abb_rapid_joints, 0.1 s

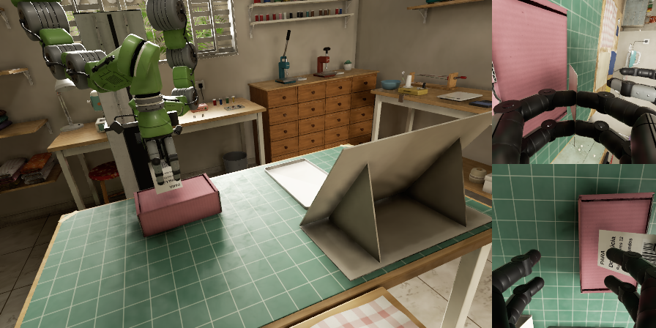R joints -23 42 28 31 136 126 -22, 626 33 179, 0 0 -100, -100 0 0, 74, tips 19 -45 147, 18 45 147, -18 45 147, -18 -46 147. L joints -36 -22 24 104 125 69 23, 520 32 146, 85 0 -53, 53 0 85, 0, tips 18 7 130, 18 -4 130, -18 -4 130, -18 7 131. Torso joints 831. Base. Camera 1274 -6 453, -85 33 -41, 40 91 -9
T_ROB_R: MoveAbsJ [-22.9,42.1,27.8,31.0,135.6,125.7,-21.5], vmax, fine, tool0;
T_ROB_R: g_MoveTo 74.2;
T_ROB_R: Set_thumb [18.6,-45.3,146.9];
T_ROB_R: Set_index [18.4,44.9,146.8];
T_ROB_R: Set_middle [-18.4,44.8,146.5];
T_ROB_R: Set_ring [-18.4,-45.5,146.8];
T_ROB_L: MoveAbsJ [-36.5,-22.5,23.5,104.0,125.0,68.5,23.5], vmax, fine, tool0;
T_ROB_L: g_MoveTo 0.0;
T_ROB_L: Set_thumb [17.9,7.5,130.0];
T_ROB_L: Set_index [18.4,-4.0,129.9];
T_ROB_L: Set_middle [-18.4,-4.3,130.3];
T_ROB_L: Set_ring [-18.4,7.4,130.9];
Set_torso [831.4];
Set_base [0.0,0.0,0.0];

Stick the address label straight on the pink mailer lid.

T_ROB_R: MoveAbsJ [-22.8,42.3,26.2,31.4,136.6,123.9,-20.5], vmax, fine, tool0;
T_ROB_R: g_MoveTo 74.5;
T_ROB_R: Set_thumb [18.6,-45.2,146.9];
T_ROB_R: Set_index [18.4,45.3,146.8];
T_ROB_R: Set_middle [-18.4,45.2,146.5];
T_ROB_R: Set_ring [-18.4,-45.9,146.8];
T_ROB_L: MoveAbsJ [-36.3,-21.7,22.7,102.8,125.1,67.2,24.7], vmax, fine, tool0;
T_ROB_L: Set_thumb [17.9,-1.4,124.7];
T_ROB_L: Set_index [18.4,9.0,120.8];
T_ROB_L: Set_middle [-18.4,10.7,119.7];
T_ROB_L: Set_ring [-18.4,-9.3,119.7];
Set_base [0.0,-0.2,0.0];
